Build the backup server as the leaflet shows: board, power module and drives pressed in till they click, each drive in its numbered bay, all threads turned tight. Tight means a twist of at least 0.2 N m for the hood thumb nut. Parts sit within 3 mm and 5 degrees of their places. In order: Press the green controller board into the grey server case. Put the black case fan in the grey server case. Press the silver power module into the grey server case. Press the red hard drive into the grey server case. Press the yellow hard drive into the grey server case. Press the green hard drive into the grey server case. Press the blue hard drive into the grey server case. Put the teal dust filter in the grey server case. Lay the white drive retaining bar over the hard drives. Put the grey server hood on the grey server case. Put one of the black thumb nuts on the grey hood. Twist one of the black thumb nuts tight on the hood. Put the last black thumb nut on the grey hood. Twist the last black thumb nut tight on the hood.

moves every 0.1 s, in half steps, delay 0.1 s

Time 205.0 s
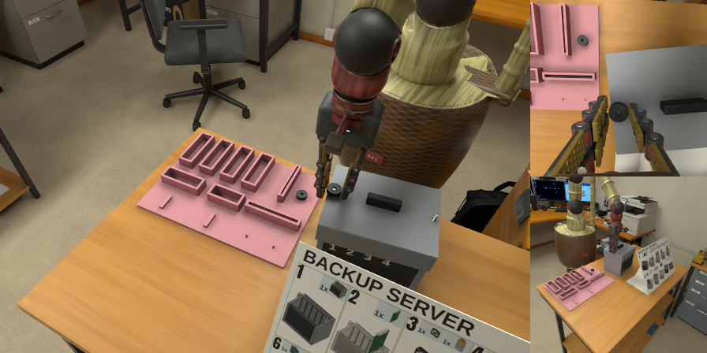C546 R535628370500600499593500462034e579491438

hold
hold
hold
hold
R498496504500466500500
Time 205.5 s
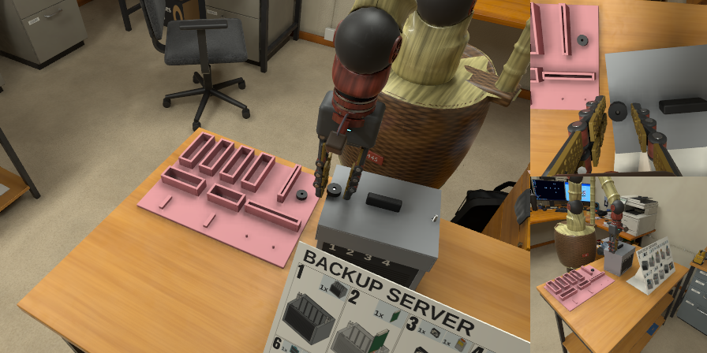C546 R535628370500600499593500463035e579491438

R498496504499430502500
R501498503497406501500
R501498503500394500500
R500496504500390500500
R499496502500390500500
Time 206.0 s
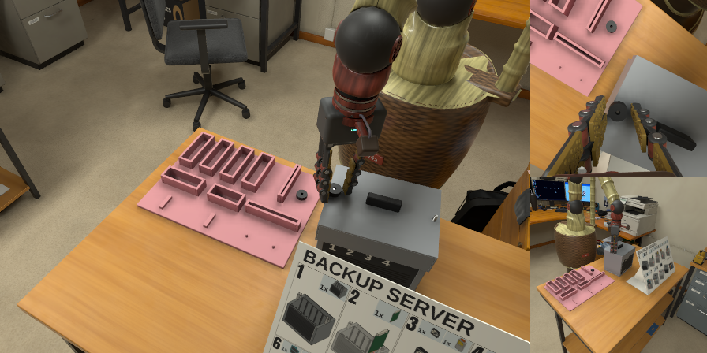C546 R535628370500600499597501526035e579490439

R501498503500388500500
R501498503500388500500
R500496504500390500500
R498496504500390500500
R498496504500388500500
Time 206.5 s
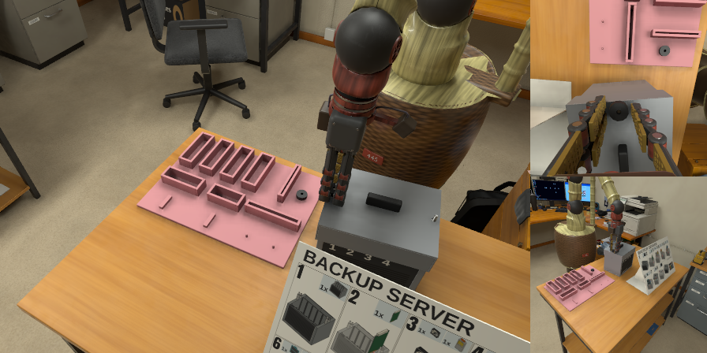C546 R535628370500600499527501596035e579490439

R499498502500388500500
R501496503500388500500
R501496503500388500500
R500496504499388502500
R498498504499390502500
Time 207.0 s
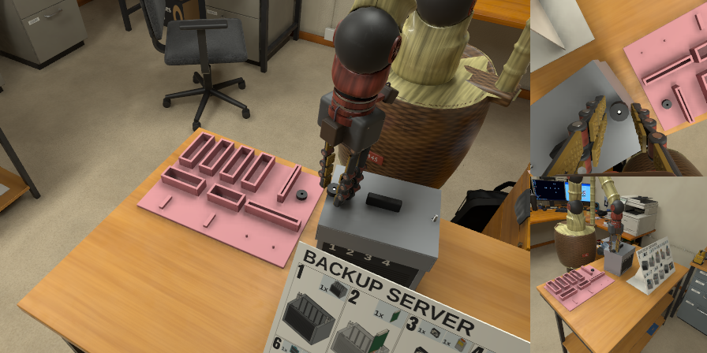C546 R535628370500600499430501572035e579491439

R501498503500390500500
R499496502500388500500
R499496502500388500500
R501496503500388500500
R501498503500388500500
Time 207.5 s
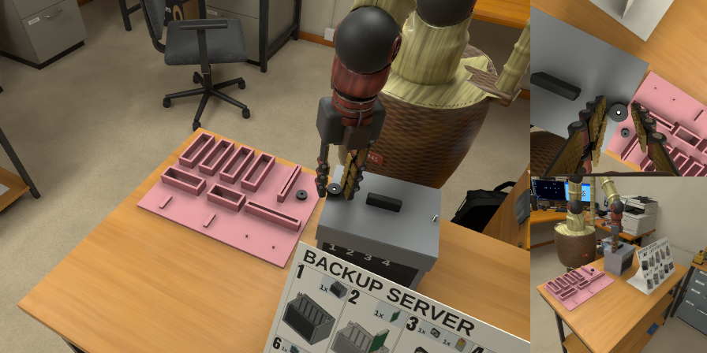C546 R535628370500600499403500476035e579491439

R500498504500390500500
R498498504500390500500
R499496502497388501500
R501496503497388501500
R500496504500390500500
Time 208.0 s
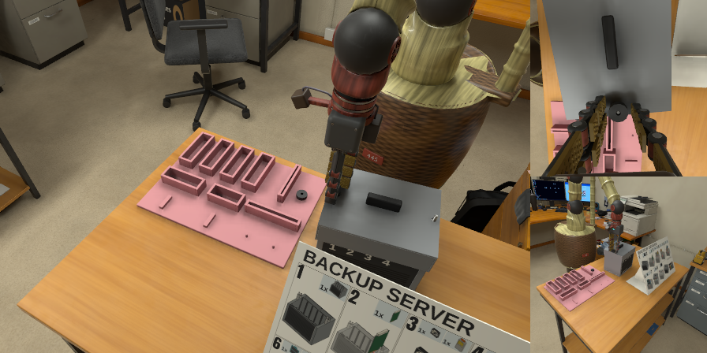C546 R535628370500600499472499404035e579491439

R500496504500400500500
R499498502500418500500
R501498503500452500500
hold
hold
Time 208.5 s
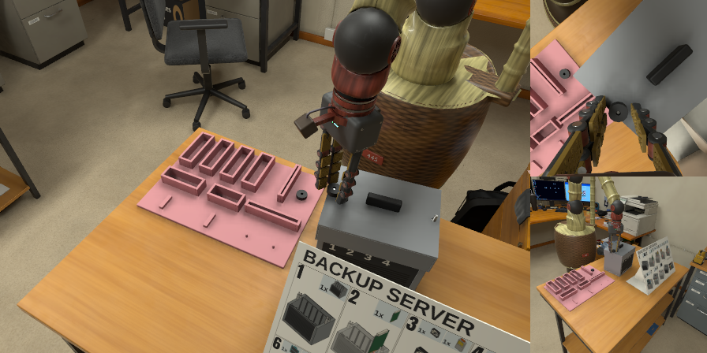C546 R535628370500600499549499413035e579491438

R498496504499500502483
hold
hold
hold
hold
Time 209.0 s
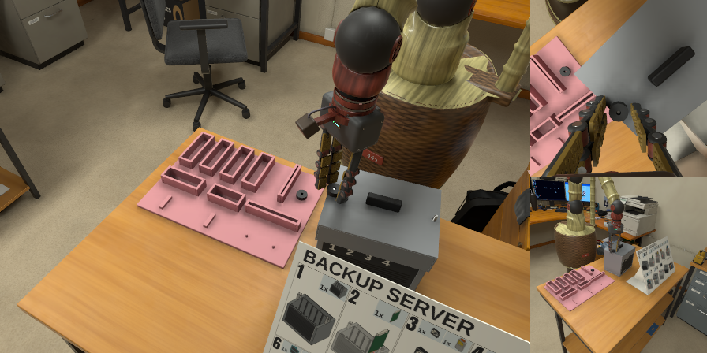C546 R535628370499600499550499413033e579491439

hold
hold
R501496503
R501496503500506500492
R501496503498534499500
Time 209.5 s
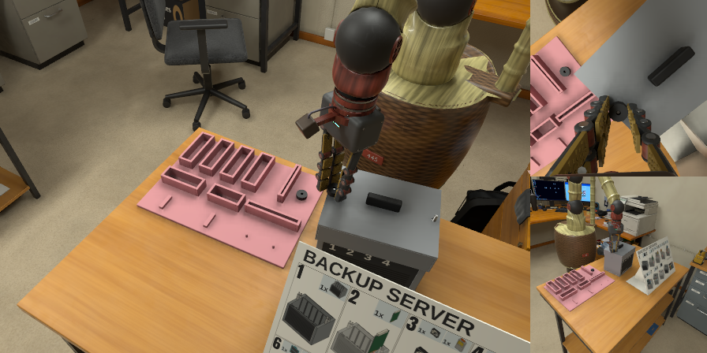C546 R535628370499600499550499413024e579491439

R501496503498566499500
R501496503501592498500
R501496503501606498500
R501496503498610499500
R501496503500612500500
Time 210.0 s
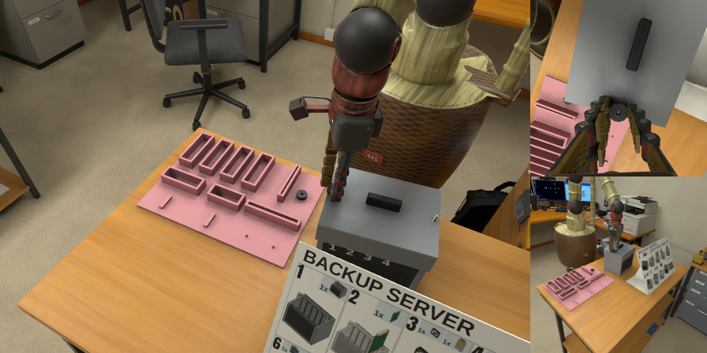C546 R535628370500600499488499401024e579491439

R501496503500612500500
R501496503498612499500
R501496503498612499500
R501496503498612499500
R501496503501610498500
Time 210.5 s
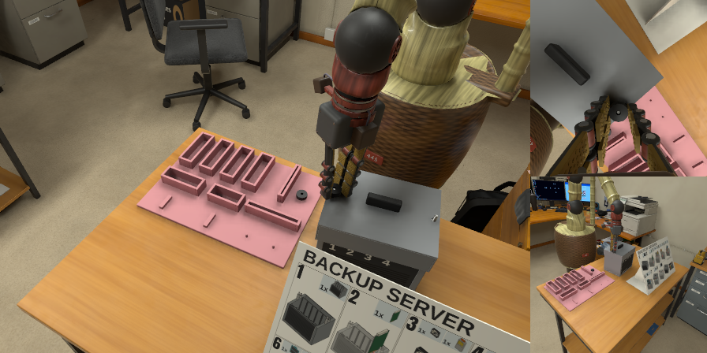C546 R535628370500600499408499460024e579491439

R501496503501610498500
R501496503498612499500
R501496503498612499500
R501496503498612499500
R501496503498612499500
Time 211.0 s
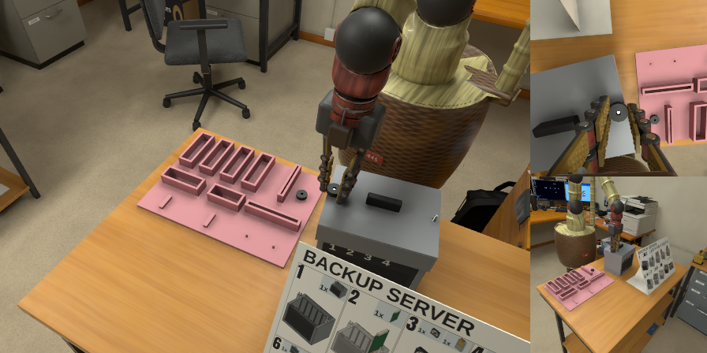C546 R535628370500600499419500559024e579491439

R501496503498612499500
R501496503498612499500
R501496503498612499500
R501496503498612499500
R501496503498612499500
